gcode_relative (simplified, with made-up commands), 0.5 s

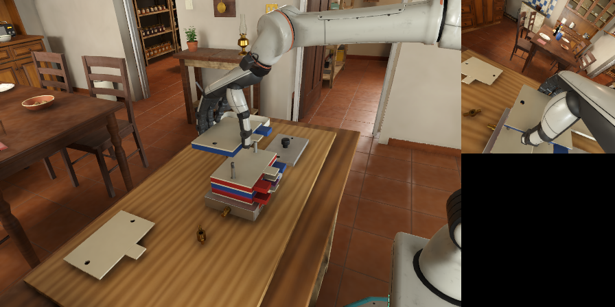R 647 34 206, -1 14 -99, 99 -11 -2, 115, tips 22 -1 177, 30 134 178, 6 137 178, -18 139 173, -39 133 153. Base. Camera 302 627 566, 41 -75 -52, -89 -46 -5

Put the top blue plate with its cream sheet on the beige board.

G91 G1 X101.1 Y-0.1 Z-50.3 A-0.6 B0.0 C0.1 S100.0
